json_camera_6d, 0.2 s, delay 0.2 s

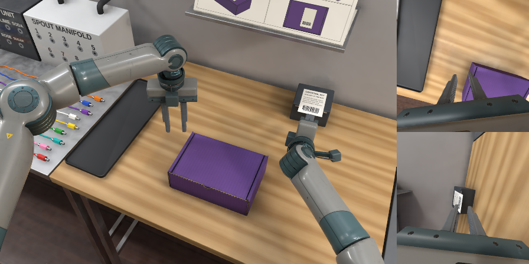R 332 -27 1136, 35 -39 85, -11 88 45, 28. L -65 -15 1096, 2 67 74, 100 -2 -1, 36. Base. Camera 1785, -2 -67 -74
{"right": {"position": [0.332, -0.027, 1.136], "rotation": [0.932, 0.253, -0.261, -0.112, 0.884, 0.454], "gripper": 0.028}, "left": {"position": [-0.065, -0.015, 1.096], "rotation": [-0.006, -0.740, 0.673, 1.000, -0.018, -0.011], "gripper": 0.036}, "base": [0.000, 0.000, 0.000]}

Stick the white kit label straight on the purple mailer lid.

{"right": {"position": [0.342, -0.044, 1.170], "rotation": [0.932, 0.252, -0.261, -0.112, 0.884, 0.455], "gripper": 0.028}, "left": {"position": [-0.065, -0.015, 1.095], "rotation": [-0.006, -0.740, 0.673, 1.000, -0.018, -0.011], "gripper": 0.036}, "base": [0.000, 0.000, 0.000]}
